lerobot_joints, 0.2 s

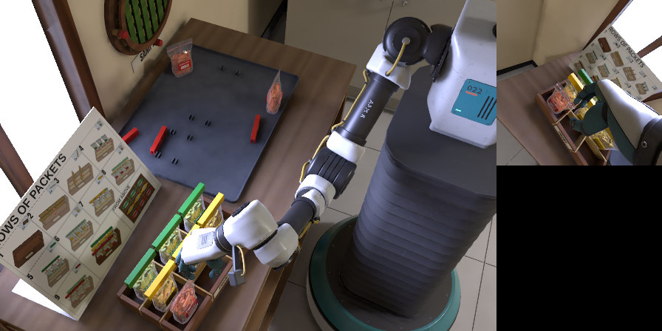R joints 42 10 75 -24 -96 57, 579 -397 983, 3 2 -100, 37 -93 0, 30, tips 15 25 124, 24 69 125, 6 69 125, -10 40 66, -22 39 59. Torso joints 380. Base. Camera 956 -101 2044, -52 -26 -82, -45 89 0
{"j1.pos": 41.6, "j2.pos": 9.6, "j3.pos": 75.3, "j4.pos": -24.4, "j5.pos": -95.8, "j6.pos": 56.8, "grip.pos": 31, "thumb_x.pos": 15.2, "thumb_y.pos": 24.6, "thumb_z.pos": 124.0, "index_x.pos": 23.5, "index_y.pos": 69.3, "index_z.pos": 125.0, "middle_x.pos": 5.9, "middle_y.pos": 69.2, "middle_z.pos": 125.1, "ring_x.pos": -9.7, "ring_y.pos": 40.2, "ring_z.pos": 65.8, "little_x.pos": -21.6, "little_y.pos": 38.9, "little_z.pos": 59.5, "t1.pos": 380.2, "forward.pos": 0.0, "left.pos": 0.0, "turn_left.pos": 0.0}

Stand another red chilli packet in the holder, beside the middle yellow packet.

{"j1.pos": 34.7, "j2.pos": 10.2, "j3.pos": 88.9, "j4.pos": -19.8, "j5.pos": -98.6, "j6.pos": 47.5, "grip.pos": 31, "thumb_x.pos": 15.2, "thumb_y.pos": 23.7, "thumb_z.pos": 124.0, "index_x.pos": 23.3, "index_y.pos": 69.7, "index_z.pos": 125.2, "middle_x.pos": 5.5, "middle_y.pos": 69.3, "middle_z.pos": 124.3, "ring_x.pos": -9.7, "ring_y.pos": 40.3, "ring_z.pos": 66.6, "little_x.pos": -21.4, "little_y.pos": 38.9, "little_z.pos": 59.5, "t1.pos": 380.2, "forward.pos": 0.0, "left.pos": 0.0, "turn_left.pos": 0.0}
